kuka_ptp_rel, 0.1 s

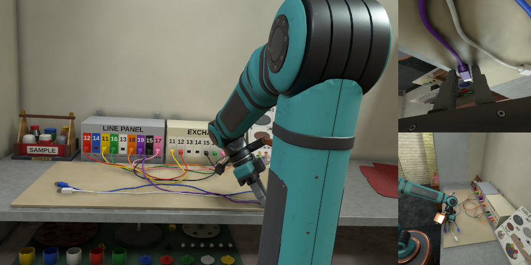R joints 8 -8 124 -31 82 126, 460 -173 27, -32 -47 -82, 82 -57 0, 22. Camera -344 260 381, 94 -27 -19, -26 -96 6

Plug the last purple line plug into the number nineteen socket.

PTP_REL {A1 -0.06, A2 0.03, A3 -0.02, A4 0.02, A5 0.08, A6 0.06}
GRIP(0.0)
